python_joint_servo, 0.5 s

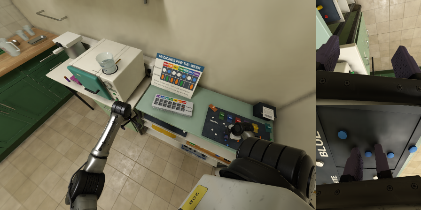R joints -48 14 47 101 42 -76 -80, 6 -571 907, 0 0 -100, -61 79 0, 24. L joints 51 -1 -64 74 45 -100 62, 512 -76 1077, 0 0 -100, 0 100 0, 94. Torso joints 581. Base. Camera 209 -45 1714, 37 -34 -87, -67 -74 0
right.servo_j([-0.829, 0.242, 0.827, 1.769, 0.738, -1.323, -1.398])
right.gripper.move(0.024)
left.servo_j([0.892, -0.017, -1.113, 1.299, 0.781, -1.744, 1.080])
left.gripper.move(0.094)
torso.move(0.581)
base.move(0.000, 0.000, 0.000)

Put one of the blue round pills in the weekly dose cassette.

right.servo_j([-0.823, 0.241, 0.820, 1.755, 0.732, -1.311, -1.401])
right.gripper.move(0.007)
